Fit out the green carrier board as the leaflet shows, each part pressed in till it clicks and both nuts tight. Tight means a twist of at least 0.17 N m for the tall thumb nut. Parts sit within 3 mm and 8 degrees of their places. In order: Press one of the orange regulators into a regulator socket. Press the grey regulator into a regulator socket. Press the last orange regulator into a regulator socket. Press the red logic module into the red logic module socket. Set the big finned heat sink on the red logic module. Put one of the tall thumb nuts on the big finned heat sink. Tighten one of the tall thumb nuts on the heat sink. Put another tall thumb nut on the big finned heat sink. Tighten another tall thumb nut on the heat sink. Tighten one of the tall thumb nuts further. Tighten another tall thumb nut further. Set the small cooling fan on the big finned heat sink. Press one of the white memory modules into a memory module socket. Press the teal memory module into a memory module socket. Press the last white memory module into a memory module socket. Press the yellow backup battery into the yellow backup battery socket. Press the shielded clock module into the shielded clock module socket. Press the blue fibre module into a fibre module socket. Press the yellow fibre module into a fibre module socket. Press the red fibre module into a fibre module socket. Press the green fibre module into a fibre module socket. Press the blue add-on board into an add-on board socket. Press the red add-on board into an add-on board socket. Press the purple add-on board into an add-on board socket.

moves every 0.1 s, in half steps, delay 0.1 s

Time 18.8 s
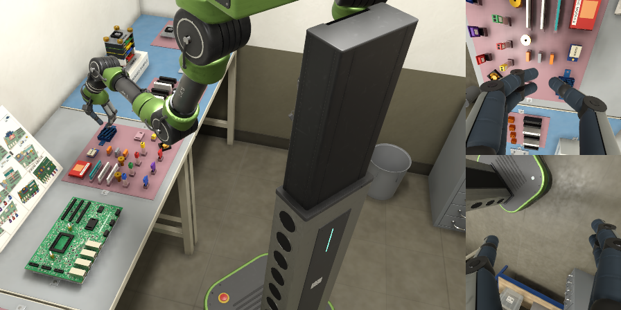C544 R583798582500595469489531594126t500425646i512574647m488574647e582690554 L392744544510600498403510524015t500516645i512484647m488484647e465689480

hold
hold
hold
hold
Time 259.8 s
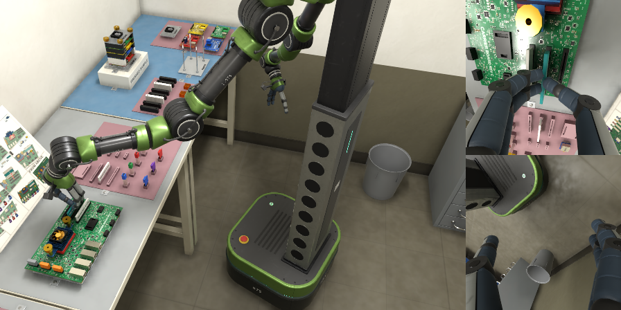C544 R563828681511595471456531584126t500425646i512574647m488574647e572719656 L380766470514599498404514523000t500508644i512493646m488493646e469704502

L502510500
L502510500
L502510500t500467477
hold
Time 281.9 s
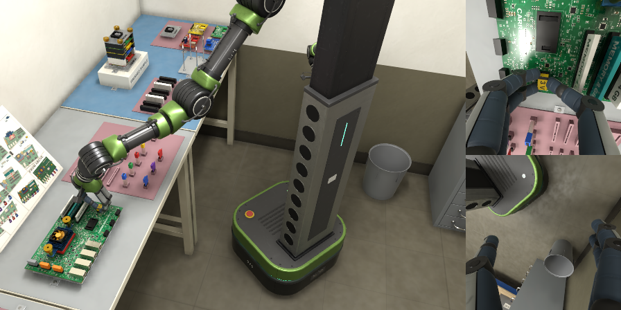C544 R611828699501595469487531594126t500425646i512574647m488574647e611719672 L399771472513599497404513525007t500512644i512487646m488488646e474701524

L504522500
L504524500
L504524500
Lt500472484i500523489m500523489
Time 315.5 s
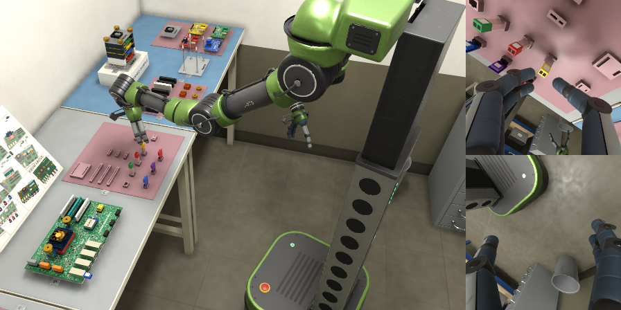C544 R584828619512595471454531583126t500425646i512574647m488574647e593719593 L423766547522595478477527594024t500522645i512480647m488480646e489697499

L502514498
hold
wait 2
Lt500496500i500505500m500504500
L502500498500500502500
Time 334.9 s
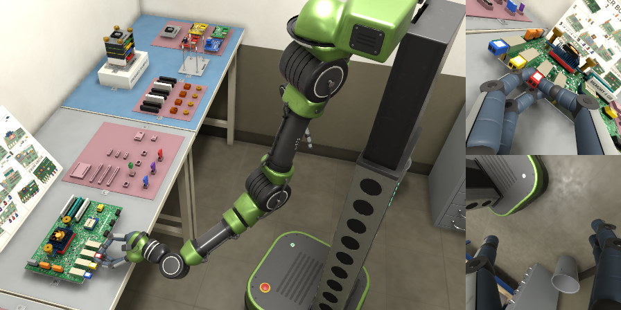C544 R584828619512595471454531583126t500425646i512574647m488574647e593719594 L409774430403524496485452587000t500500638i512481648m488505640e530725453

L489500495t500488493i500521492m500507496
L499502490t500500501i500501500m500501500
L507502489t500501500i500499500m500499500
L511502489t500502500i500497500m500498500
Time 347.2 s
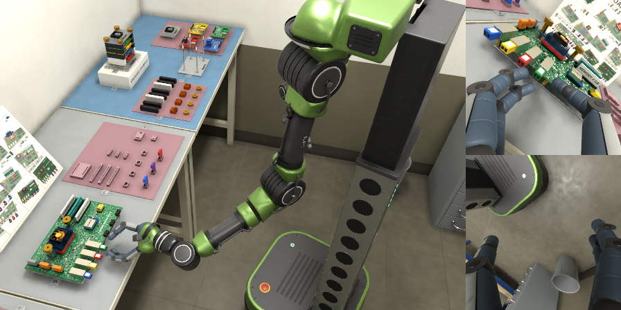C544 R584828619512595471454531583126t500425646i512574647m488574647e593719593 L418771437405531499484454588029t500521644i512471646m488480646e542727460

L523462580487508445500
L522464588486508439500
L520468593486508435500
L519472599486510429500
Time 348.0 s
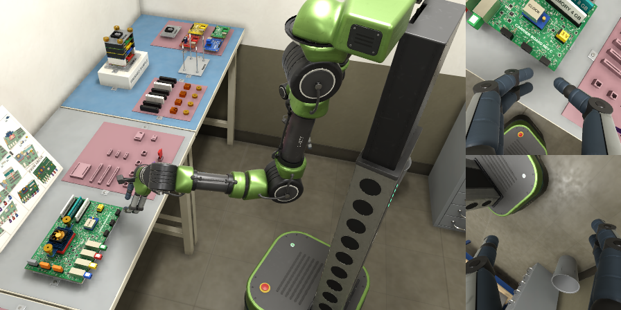C544 R584828619512595471454531583126t500425646i512574647m488574647e593719594 L426762472456590496473491596028t500523645i512478646m488478646e543727463

L514490629482510409500
L514496627482510411500
L512502611483510421500
L510506591486510435500
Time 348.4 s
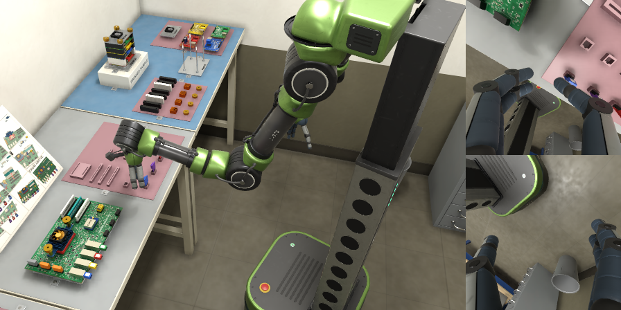C544 R584828619512595471454531583126t500425646i512574647m488574647e593719593 L429761494508599485481516597028t500523645i512478646m488478646e515721469

L508512566492506453500
L508520543495504468500
L506530524499502484500
L503538510
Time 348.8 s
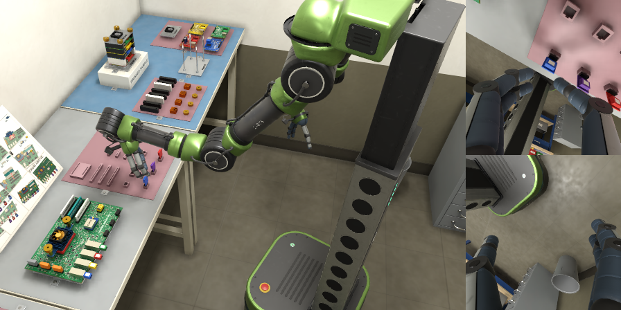C544 R584828619512595471454531583126t500425646i512574647m488574647e593719593 L431764506535591478491527596028t500523645i512478646m488478646e498711477

L502540502
L500536498
L500524498
L500512498500500500500
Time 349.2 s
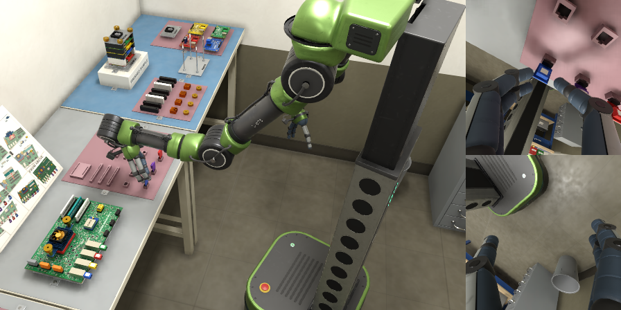C544 R584828619512595471454531583126t500425646i512574647m488574647e593719593 L431771507536591478491527596028t500523645i512478646m488478646e496710478

hold
hold
hold
Lt500495500i500505500m500504500
L502500500
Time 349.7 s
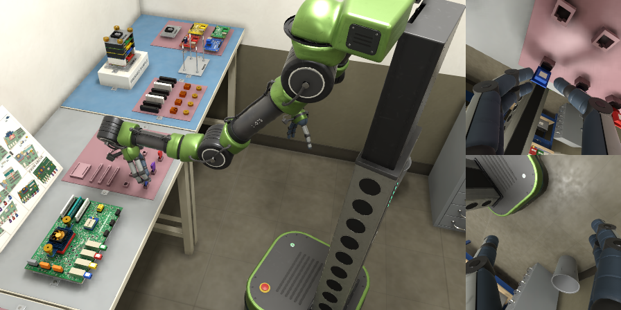C544 R584828619512595471454531583126t500425646i512574647m488574647e593719593 L431772507536591478491527596028t500523645i512478646m488478646e496710479

Lt500495500i500505500m500504500
Lt500495500i500505500m500504500
Lt500495500i500505500m500504500
Lt500495500i500505500m500504500
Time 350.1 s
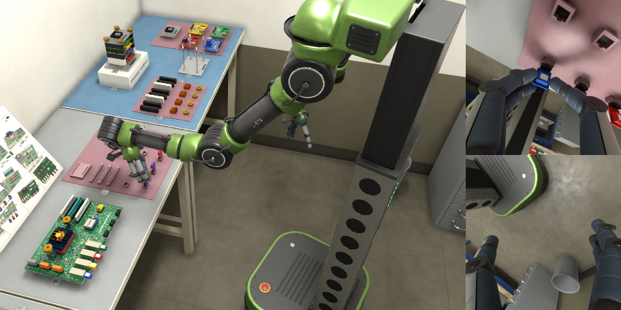C544 R584828619512595471454531583126t500425646i512574647m488574647e593719593 L431772507536591478491527596016t500517645i512484647m488483646e496710479

Lt500501500i500501500m500504500
Lt500501500m500504501
Lt500492497i500507498m500504499
Lt500476488i500518492m500514493
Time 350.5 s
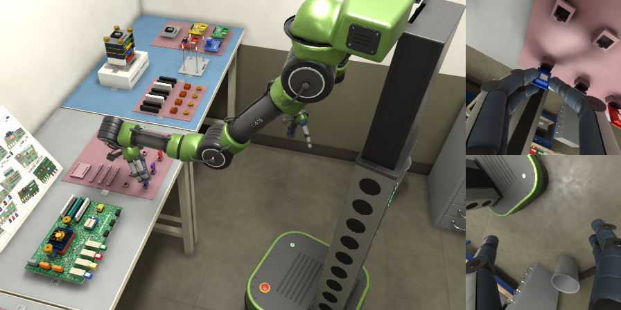C544 R584828619512595471454531583126t500425646i512574647m488574647e593719593 L431772507536591478491527596013t500516646i512485647m488488647e496710479

Lt500465478i500529485m500524486
L504494500t500467477i500534481m500522487
L504480498t500475485i500533483m500513494
L506468495502498504500t500477487m500510495
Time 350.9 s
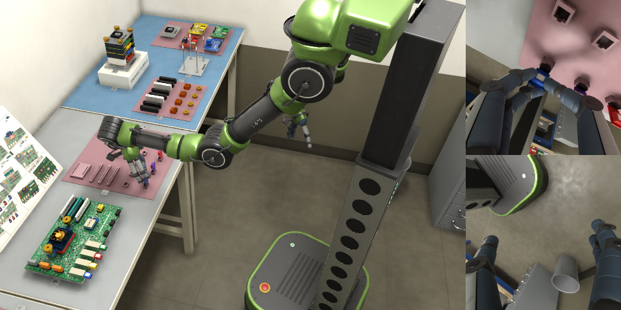C544 R584828619512595471454531583126t500425646i512574647m488574647e593719593 L431772507536591478491527596001t500508642i512483647m488497642e496710479

L505466486503498514500
L508470473507498528500t500480490i500531485m500506498
L510478457510500545500
L513484443514500561500m500505497
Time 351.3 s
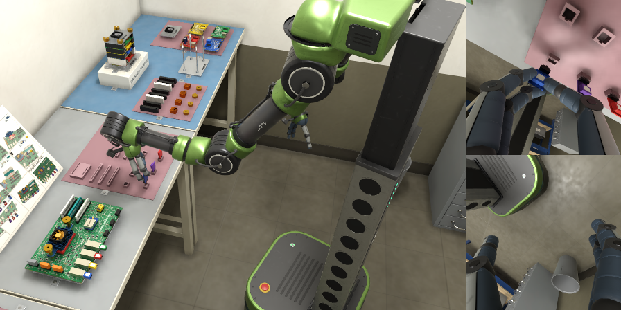C544 R584828619512595471454531583126t500425646i512574647m488574647e593719593 L431766504526595481488523597001t500508642i512483647m488497643e501713476

L516492428517500577500t500479488i500532483m500506496
L519498418518498587500t500477487i500534482m500508495
L518504414518498593500t500475485i500536481m500510495
L516510414519498595500t500474483i500537479m500511494
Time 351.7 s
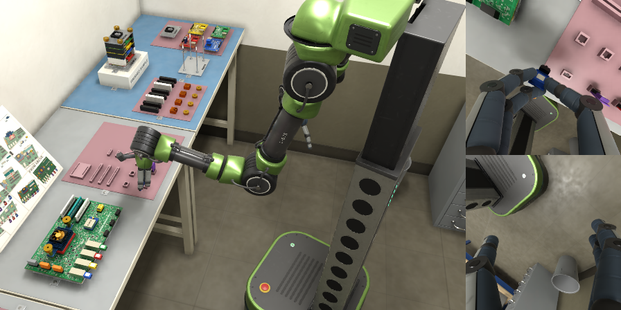C544 R584828619512595471454531583126t500425646i512574647m488574647e593719593 L433766492480598492481504598001t500508643i512483647m488497642e527725468

L513514419518498591500t500474484
L509518423518498585500m500510495
L506520429515498575500i500538478
L502524436514496569500
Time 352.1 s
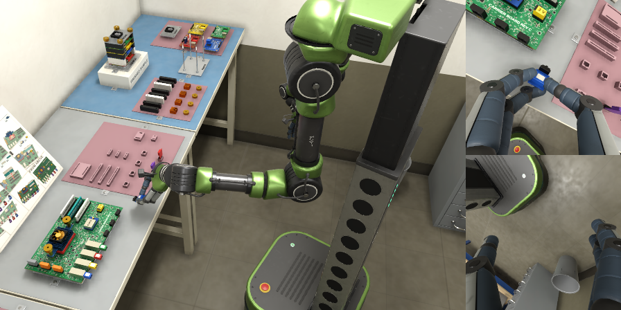C544 R584828619512595471454531583126t500425646i512574647m488574647e593719594 L433767479433575503485482597001t500508642i512483647m488498642e557727464

L499526444512496561500
L497526448511496557500
L492524457509498549500t500477486i500537479m500508495
L487524467508498539500t500482491i500533482m500504498
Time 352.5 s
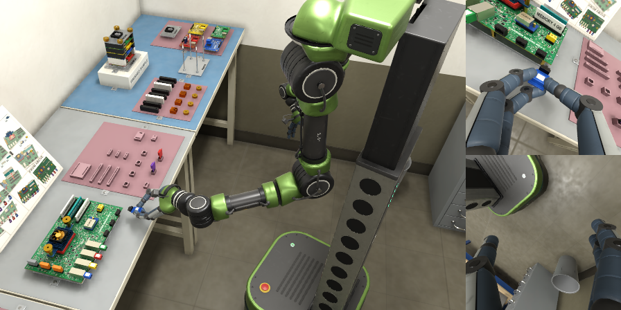C544 R584828619512595471454531583126t500425646i512574647m488574647e593719594 L432771470411546507492470595001t500508642i512483647m488498642e564726467

L480518480504498526500t500484493i500531484m500502500
L477512492t500483492m500503499
L482504500
L492502501500500502500t500484492i500530484m500502499
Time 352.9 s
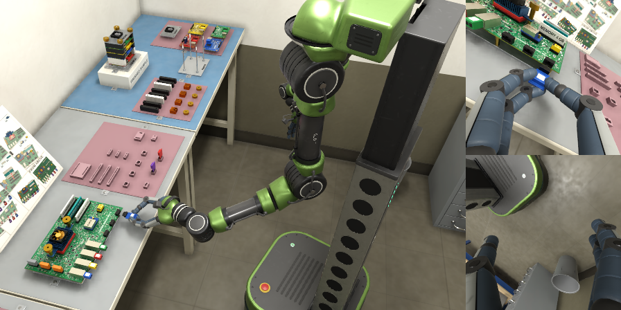C544 R584828619512595471454531583126t500425646i512574647m488574647e593719594 L429774466405532507495466594001t500509643i512483647m488497643e559727466

hold
Lt500485493i500529485m500500499
hold
Lt500486494
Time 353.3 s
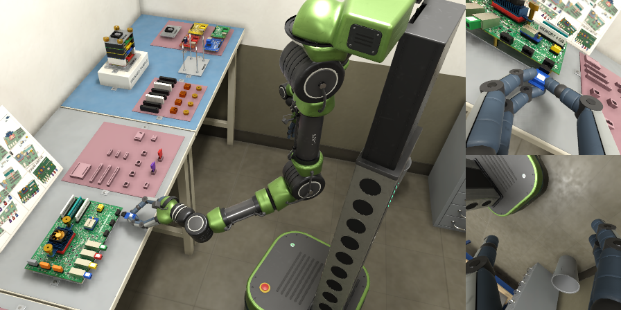C544 R584828619512595471454531583126t500425646i512574647m488574647e593719594 L428774466405531507496466594002t500509643i512483647m488497643e558727466

L500498500500500498500m500501500
L498498502498498496500t500484493i500530484
L498498502
L498498502
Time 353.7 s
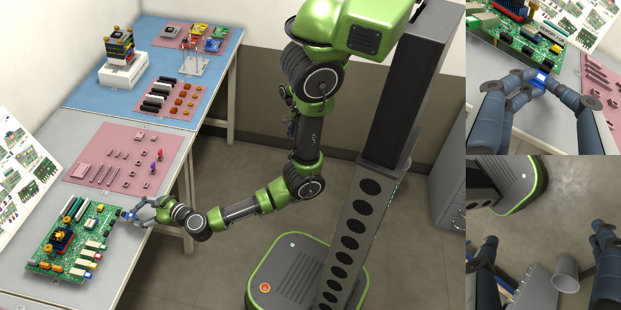C544 R584828619512595471454531583126t500425646i512574647m488574647e593719594 L428774467406533506495467594002t500509643i512483647m488497643e558727466

L494498501500500498500t500486493i500529485m500499500
L490498501
L488498501t500487494i500528485
L488500501
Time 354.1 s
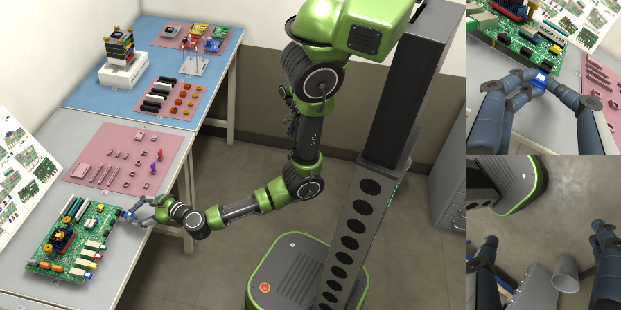C544 R584828619512595471454531583126t500425646i512574647m488574647e593719594 L426774467406534506494467594002t500509643i512483647m488496643e557727466

L488500501m500499501
L488500501i500529485
hold
L496498500t500486494i500530484m500501500
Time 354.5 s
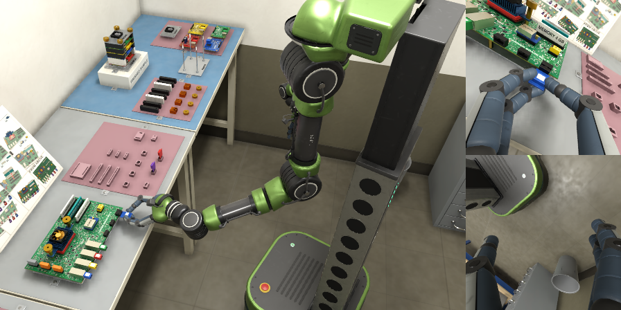C544 R584828619512595471454531583126t500425646i512574647m488574647e593719594 L424774468406534506494467594002t500509643i512483647m488496644e555727465

Lt500483492i500532482m500503498
Lt500481490i500534481m500505497
Lt500480489i500534480m500505497
L496498498t500476486i500538477m500508496
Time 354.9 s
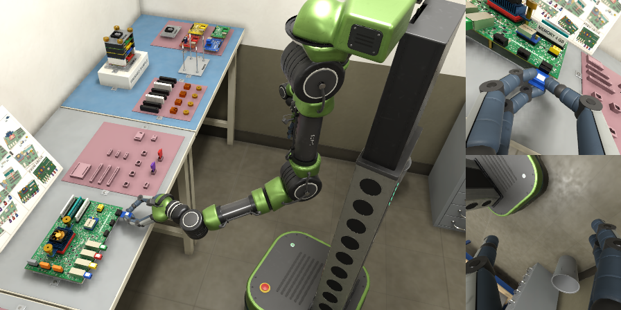C544 R584828619512595471454531583126t500425646i512574647m488574647e593719594 L424774468406534506494467594002t500509643i512483647m488497643e555727465

L490498501t500473483i500541474m500511494
L484498501t500472483i500542473m500512494
L480498502t500473483
L480498502i500542472
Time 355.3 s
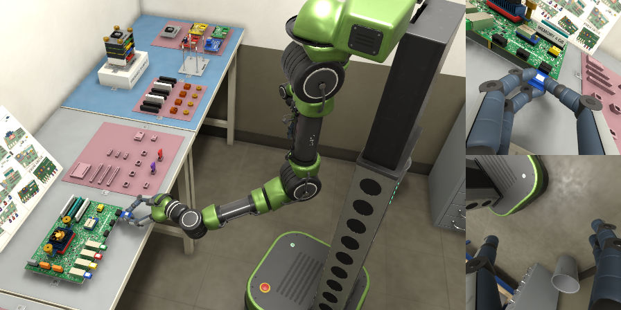C544 R584828619512595471454531583126t500425646i512574647m488574647e593719594 L424774468406534506494467594000t500507642i512482647m488498643e555728465

L480498502
Lt500471479i500536482m500517489
hold
hold
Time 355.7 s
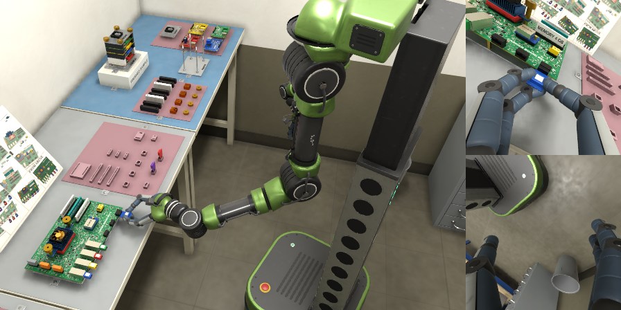C544 R584828619512595471454531583126t500425646i512574647m488574647e593719594 L424774468406534505494468594000t500506641i512481647m488498642e554728465

hold
L492498497t500479488i500529488m500512493
L499498494t500493497i500511497m500504498
L503498494t500501500i500499500m500499500
L507498493t500502500i500498500m500498500
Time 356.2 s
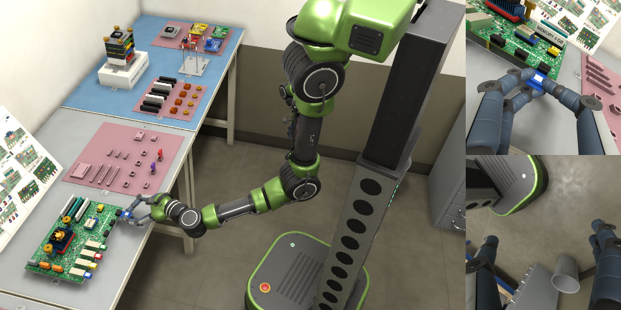C544 R584828619512595471454531583126t500425646i512574647m488574647e593719594 L424774469406534505494468595000t500506641i512480647m488498642e555728465

L507498493t500502500i500497500m500497500
L509496493t500503500i500496500m500496500
L521484492t500510502i500495499m500485502
L532470493t500514503m500481503
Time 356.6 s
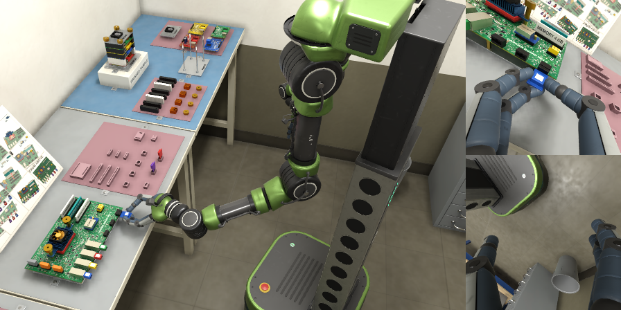C544 R584828619512595471454531583126t500425646i512574647m488574647e593719594 L424774468406534506494468594007t500510641i512477647m488494643e555727465

L535460505499500492500t500511504i500501500m500481503
L532458523496500482500i500503500m500487502
L526462548493502468500m500498501
L520464566490502457500i500502500m500504500
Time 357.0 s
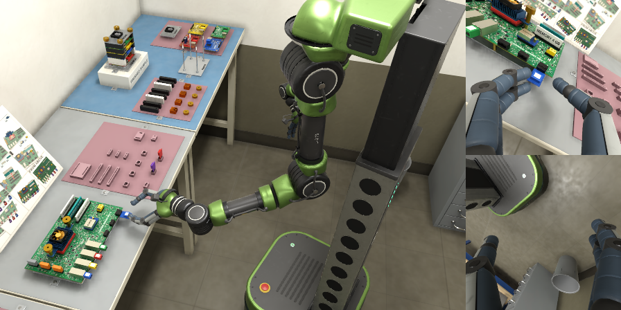C544 R584828619512595471454531583126t500425646i512574647m488574647e593719594 L429769469408538506493468595031t500523645i512476647m488474646e562727467

L515468577489502451500m500505500
L513472581489500447500i500501500
L512476587489500443500
L511478597488500437500
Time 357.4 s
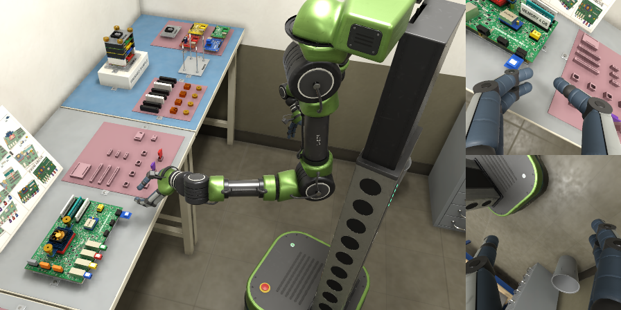C544 R584828619512595471454531583126t500425646i512574647m488574647e593719594 L433764482422562503487478597029t500523646i512477647m488477646e565726464

L511480616485500425500
L510482632482498415500
L509484642482498409500
L509490644482498407500
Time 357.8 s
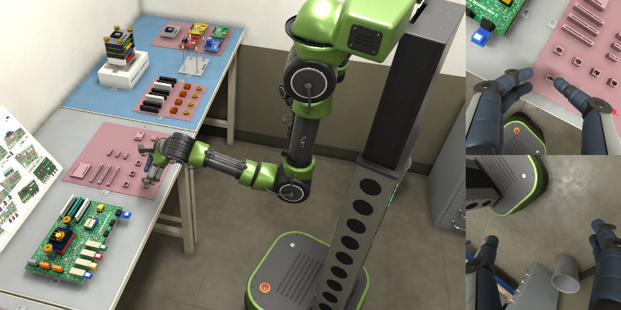C544 R584828619512595471454531583126t500425646i512574647m488574647e593719594 L435761502454589497481494598028t500523646i512478647m488478646e546728464

L509494638482500411500
L507498626483500419500
L506504606486502433500
L506510586491500445500
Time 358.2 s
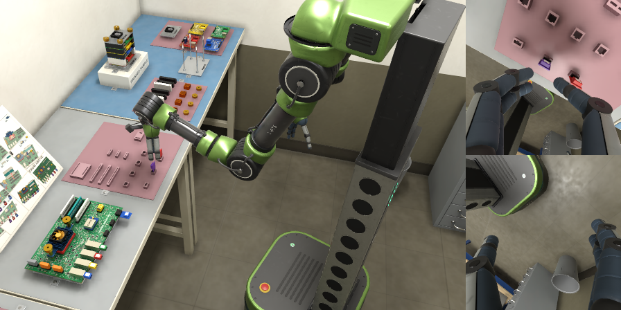C544 R584828619512595471454531583126t500425646i512574647m488574647e593719593 L438761526506599484483516597028t500523646i512478647m488478646e514719481

L506516562494500458500
L504520542497500472500
L502530522499500484500
L501538510
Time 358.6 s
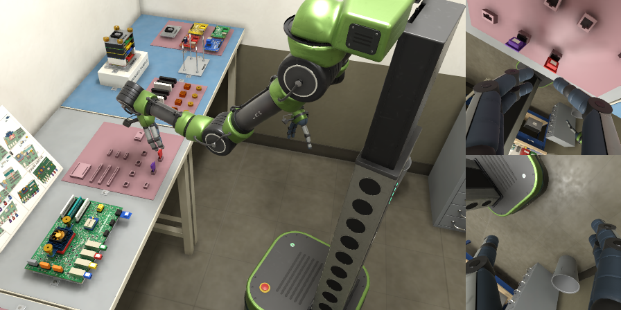C544 R584828619512595471454531583126t500425646i512574647m488574647e593719593 L439763539533592478490526596028t500523646i512478647m488478646e498708492

L502542502
L502538498
L502526498
hold
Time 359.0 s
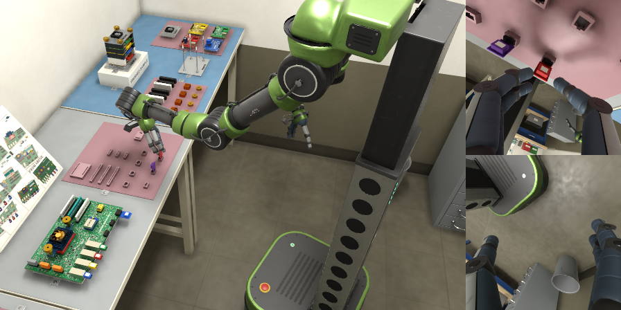C544 R584828619512595471454531583126t500425646i512574647m488574647e593719593 L439770541536591478491527596028t500523646i512478647m488478646e496705494

hold
hold
L504498496503500506500
L506498495503500510500
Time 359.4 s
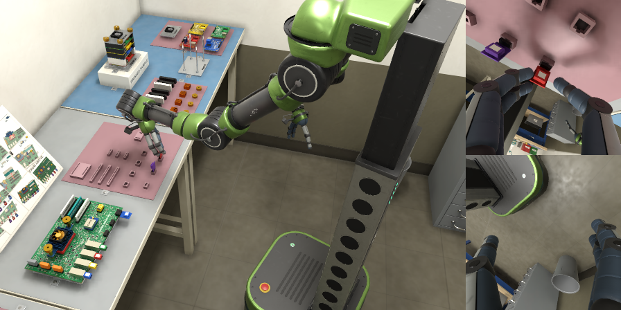C544 R584828619512595471454531583126t500425646i512574647m488574647e593719593 L439772541536591478491527596028t500523646i512478647m488478646e496705494

L506498497503500510500
L504498498
hold
hold
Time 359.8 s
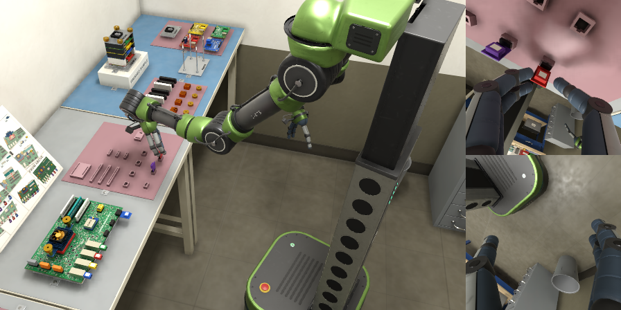C544 R584828619512595471454531583126t500425646i512574647m488574647e593719593 L440772541532593480489525596028t500523646i512478647m488478646e499708492

hold
hold
hold
Lt500496500i500504500m500504500
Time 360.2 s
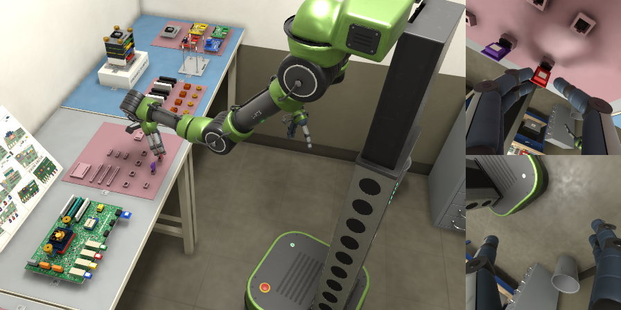C544 R584828619512595471454531583126t500425646i512574647m488574647e593719593 L440772541531593480489525596028t500523646i512478647m488478646e499708492

L504498498500500502500t500495500i500505500m500505500
Lt500495500i500505500m500505500
L504500498500498502500t500495500i500505500m500505500
Lt500495500i500505500m500505500
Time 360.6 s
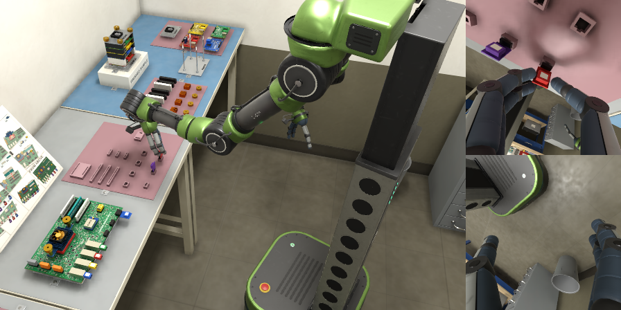C544 R584828619512595471454531583126t500425646i512574647m488574647e593719593 L440772541531593480489524596020t500519646i512482647m488482646e500709492

Lt500495500i500505500m500505500
Lt500499500i500501500m500505500
Lt500493497i500507497m500505498
Lt500478489i500519492m500515493
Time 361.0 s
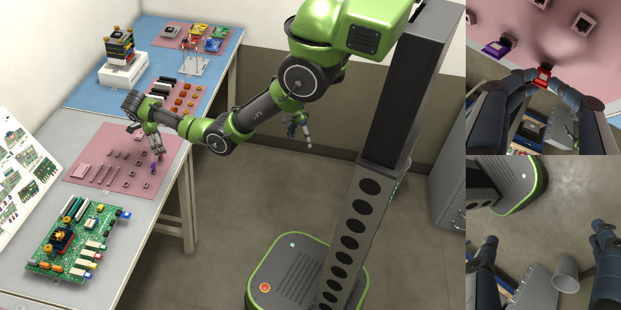C544 R584828619512595471454531583126t500425646i512574647m488574647e593719593 L440772540531593480488524596012t500515646i512484648m488488647e500709492

Lt500468479i500528485m500523487
L502498500t500471481i500529485m500518490
L502492500t500478488i500528487m500510495
L502472498t500477487i500532484m500511494
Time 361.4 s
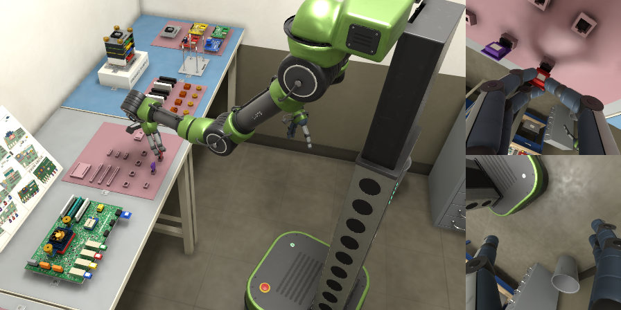C544 R584828619512595471454531583126t500425646i512574647m488574647e593719593 L440772540531593480488524596002t500509642i512483647m488496643e500709492

L501450492500500502500t500473483i500536481m500515492
L497426472503500512500i500535481m500514493
L493416444504500522500t500478488i500531484m500508496
L486424407507500537500i500532484m500507497
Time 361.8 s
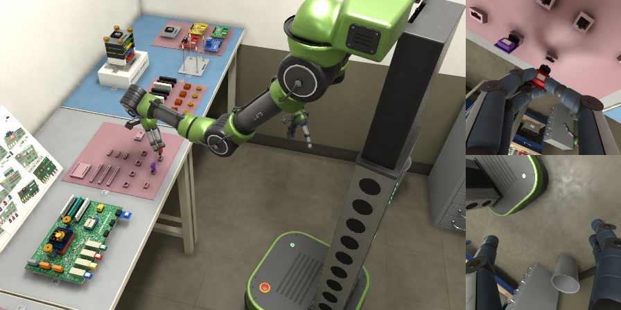C544 R584828619512595471454531583126t500425646i512574647m488574647e593719593 L440765539528594481488524596001t500509642i512483647m488498642e502710490

L482444373511500549500t500475485i500535481m500509495
L482468349514500561500t500472482i500537479m500512493
L485484335514500567500t500471481i500538478m500513492
L491498330515498573500t500472482m500513493
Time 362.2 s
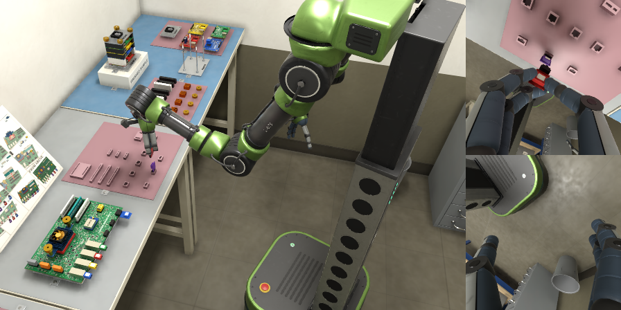C544 R584828619512595471454531583126t500425646i512574647m488574647e593719593 L436754520502599487483513598001t500508642i512483647m488498642e515720478

L497506330515498577500m500512494
L503514333515498581500
L510518340513498581500
L513522356513498577500
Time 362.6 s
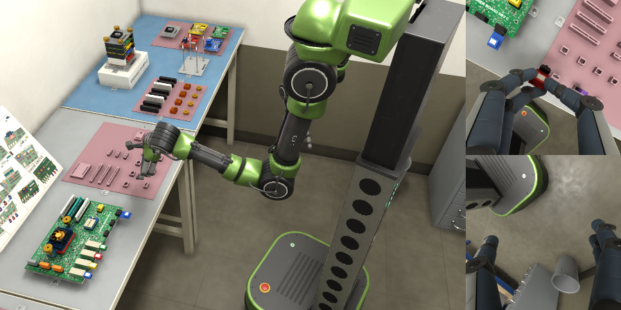C544 R584828619512595471454531583126t500425646i512574647m488574647e593719593 L433755492458591498481493598000t500508642i512483647m488499642e543727465

L516526372513496573500
L514532388512496567500t500473483m500510494
L511540403512496563500
L499552418511496557500
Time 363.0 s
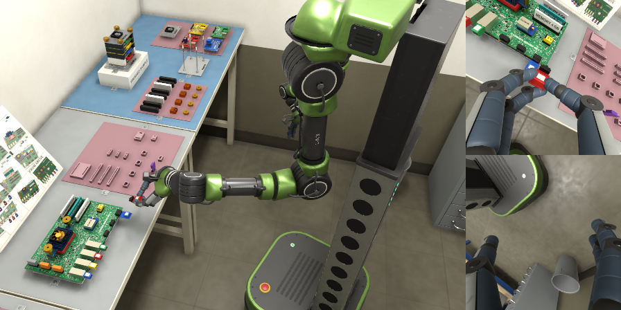C544 R584828619512595471454531583126t500425646i512574647m488574647e593719594 L434758469423564505487477596000t500508642i512483647m488499642e564726467

L486564433509496551500t500474484i500538477m500509495
L472566454506498540500t500478488i500535480m500505497
L464560475504498526500t500483492i500531483m500501499
L461544493
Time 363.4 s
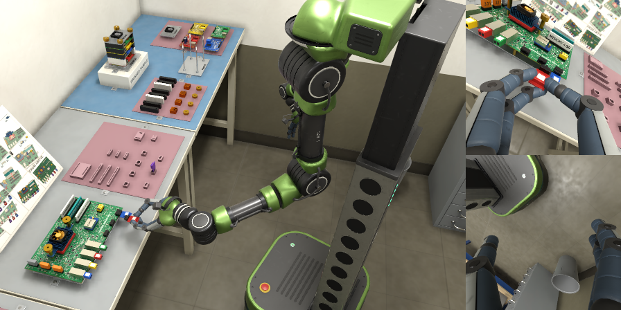C544 R584828619512595471454531583126t500425646i512574647m488574647e593719594 L432768457407537507494467594001t500508642i512483647m488499642e560727469

L466526503m500502499
L478512504
hold
L498500500
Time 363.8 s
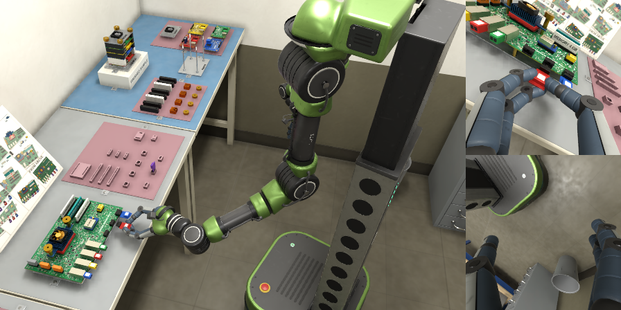C544 R584828619512595471454531583126t500425646i512574647m488574647e593719594 L426774456405532507495466594001t500509643i512483647m488498642e553728465

L500498500500500502500
hold
hold
hold
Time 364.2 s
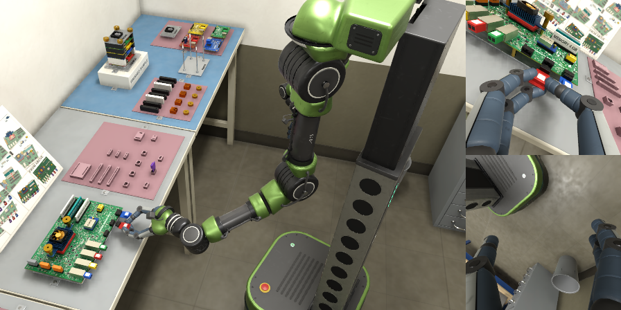C544 R584828619512595471454531583126t500425646i512574647m488574647e593719594 L425774457405531507496466594001t500509643i512483647m488498643e552728465

L500498500498498498500
L498498500498496496500t500483492i500532483m500501500
L498498500
L498498500
